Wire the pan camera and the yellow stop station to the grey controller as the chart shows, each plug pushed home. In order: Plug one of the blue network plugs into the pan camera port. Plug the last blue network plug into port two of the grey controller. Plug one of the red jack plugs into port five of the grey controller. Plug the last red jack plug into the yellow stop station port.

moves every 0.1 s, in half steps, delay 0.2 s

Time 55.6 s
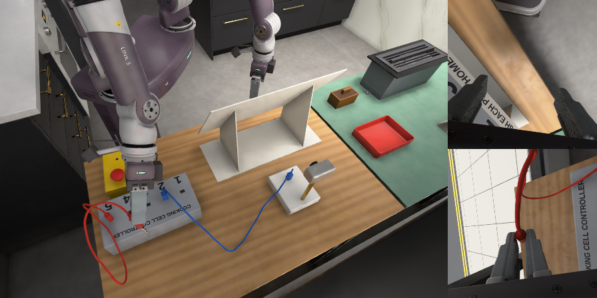C553 R455628300490571430460561568013e442526369 L531653432500600501532499595095e501536453

R441514618531530522500
R445518619536530520500
R450520617537530518500e515498507
R452528617538530520500e523510498
R454538616538530520500e536522483
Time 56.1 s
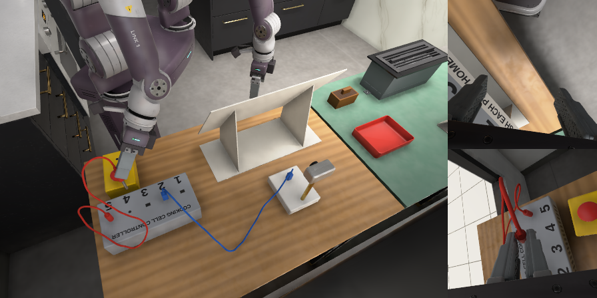C553 R439630330458577451469539587013e446521375 L531653432500600501532499595095e501536453

R461552595535528517500e555540460
R471564570530524515500
R479562546522518511500
R488550524515512505500
R492528512
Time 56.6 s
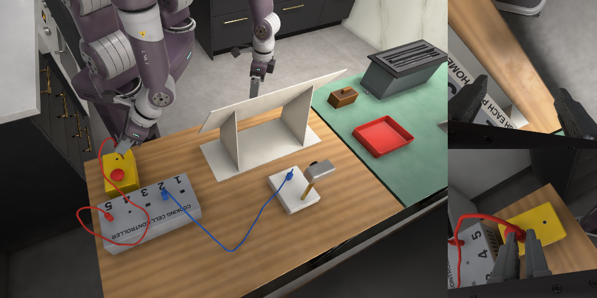C553 R429642355438577488489507599013e457530368 L531653432500600501532500595095e500536453

hold
hold
hold
R485502505
R470506511501500498500
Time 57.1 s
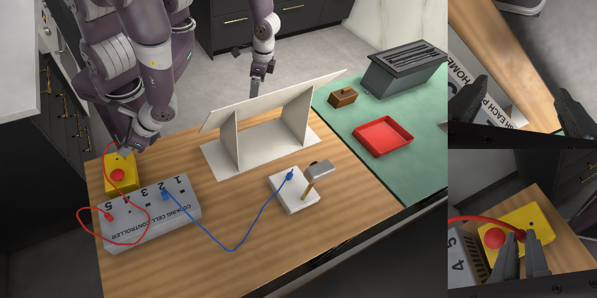C553 R427649358436577496494500600013e462536362 L531653432500600501532500595095e500536453

R462508517
R463508518
R473512513
R482514508501500498500
R490508505
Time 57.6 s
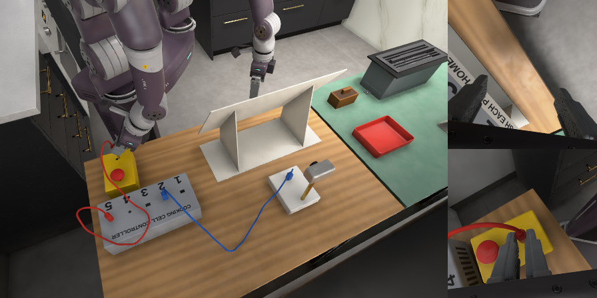C553 R420652361436577497494500600013e459538361 L531653432500600501532500595095e500536453

hold
hold
R499500502
R497506503
R497512503
R499516502
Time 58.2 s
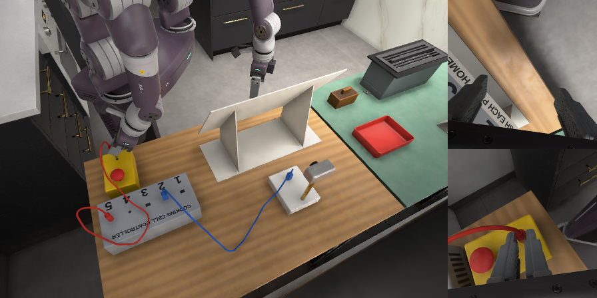C553 R418654361437577497494499600013e458540360 L531653432500600501532500595095e500536453

R497516503
R497512503
R499508504
R499508504500500500500
R497508503
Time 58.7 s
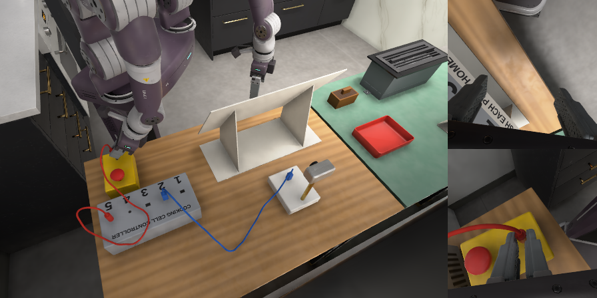C553 R418657361437577497494500600013e459544359 L531653432500600501532499595095e500536453

R497508503
R497510503
R497510503
R497510503
R497510503
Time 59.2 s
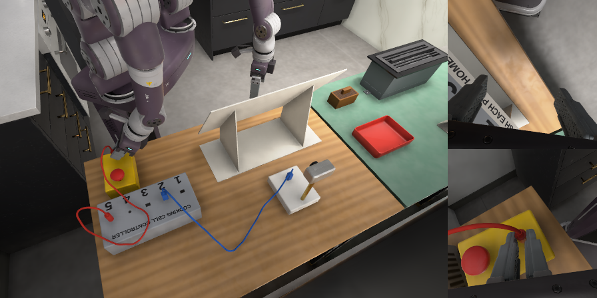C553 R418659361436577496494500600013e460546358 L531653432500600501532500595095e500536453

R497510503
R497510503
R497510503
hold
R497506503
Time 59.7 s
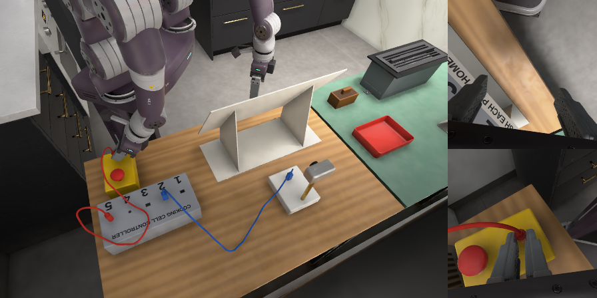C553 R418661361436577496494500600013e461548358 L531653432500600501532500595095e500536453

R497506503
R497506503
R497506503
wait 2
R497498503
R497496503501500498518
